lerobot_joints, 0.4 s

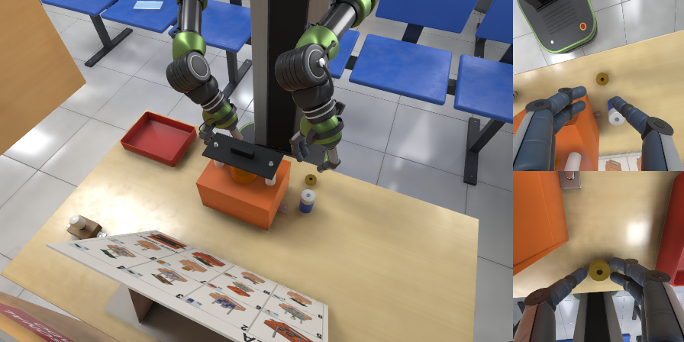R joints -17 -6 78 39 -62 95, 381 -75 17, 0 -6 -100, -8 -100 6, 32, tips 0 -25 144, 12 25 147, -12 24 146. L joints -17 -6 91 -37 -80 -95, 433 174 100, -2 -4 -100, 45 89 -5, 35, tips 0 27 145, 12 -25 147, -12 -25 147. Torso joints 806. Base. Camera 888 181 693, -54 -17 -82, -28 96 -2
{"right_j1.pos": -16.7, "right_j2.pos": -6.4, "right_j3.pos": 77.6, "right_j4.pos": 38.8, "right_j5.pos": -62.2, "right_j6.pos": 95.2, "right_grip.pos": 25, "right_thumb_x.pos": 0.0, "right_thumb_y.pos": -24.7, "right_thumb_z.pos": 144.4, "right_index_x.pos": 11.5, "right_index_y.pos": 24.7, "right_index_z.pos": 146.6, "right_middle_x.pos": -11.5, "right_middle_y.pos": 23.8, "right_middle_z.pos": 146.3, "left_j1.pos": -17.1, "left_j2.pos": -5.6, "left_j3.pos": 91.2, "left_j4.pos": -37.2, "left_j5.pos": -80.3, "left_j6.pos": -95.2, "left_grip.pos": 28, "left_thumb_x.pos": 0.0, "left_thumb_y.pos": 26.6, "left_thumb_z.pos": 145.1, "left_index_x.pos": 11.5, "left_index_y.pos": -25.4, "left_index_z.pos": 146.6, "left_middle_x.pos": -11.5, "left_middle_y.pos": -25.3, "left_middle_z.pos": 146.6, "t1.pos": 805.7, "forward.pos": 0.0, "left.pos": 0.0, "turn_left.pos": 0.0}

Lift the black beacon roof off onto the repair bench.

{"right_j1.pos": -16.7, "right_j2.pos": -6.4, "right_j3.pos": 77.6, "right_j4.pos": 38.8, "right_j5.pos": -62.2, "right_j6.pos": 95.2, "right_grip.pos": 28, "right_thumb_x.pos": 0.0, "right_thumb_y.pos": -27.3, "right_thumb_z.pos": 145.6, "right_index_x.pos": 11.5, "right_index_y.pos": 25.7, "right_index_z.pos": 146.7, "right_middle_x.pos": -11.5, "right_middle_y.pos": 25.3, "right_middle_z.pos": 146.2, "left_j1.pos": -22.7, "left_j2.pos": -3.1, "left_j3.pos": 105.9, "left_j4.pos": -31.4, "left_j5.pos": -81.6, "left_j6.pos": -123.7, "left_grip.pos": 27, "left_thumb_x.pos": 0.0, "left_thumb_y.pos": 26.0, "left_thumb_z.pos": 145.1, "left_index_x.pos": 11.5, "left_index_y.pos": -25.2, "left_index_z.pos": 146.5, "left_middle_x.pos": -11.5, "left_middle_y.pos": -25.4, "left_middle_z.pos": 146.5, "t1.pos": 805.7, "forward.pos": 0.0, "left.pos": 0.0, "turn_left.pos": 0.0}
